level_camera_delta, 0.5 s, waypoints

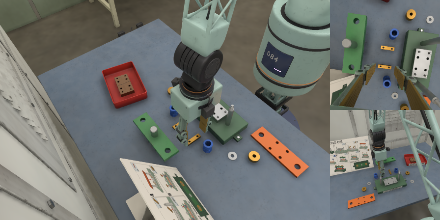R 56 736 433, 1 100 1, 81 -1 59, 73. Base. Camera 790, -5 81 59, 100 6 0

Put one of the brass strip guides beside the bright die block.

R499527500499500501500 B500500500
